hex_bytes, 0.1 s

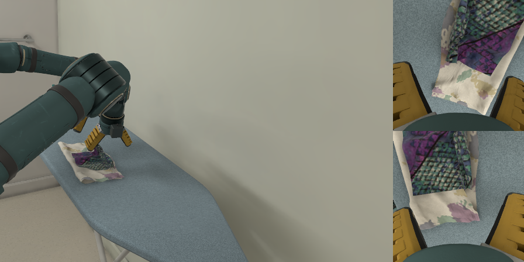R -222 459 1004, -13 97 21, 85 0 53, 82. L -300 459 1129, 15 98 -16, -75 0 -66, 82. Camera 1430, 4 35 93, 99 -11 0

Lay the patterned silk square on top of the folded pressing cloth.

7E17AD7A48027CB8020197D284779F7FD7DA7FF000
